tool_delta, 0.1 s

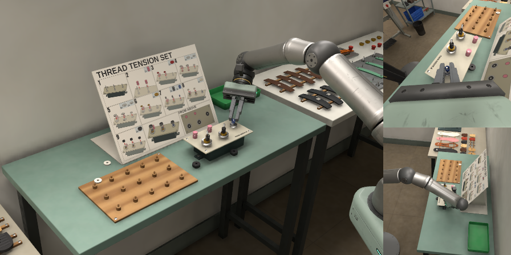R 176 748 1365, -22 58 -79, -96 0 27, 11. Base. Camera 1685, 2 50 86, 100 -4 0

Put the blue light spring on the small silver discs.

R493500505500500500497 B500500500
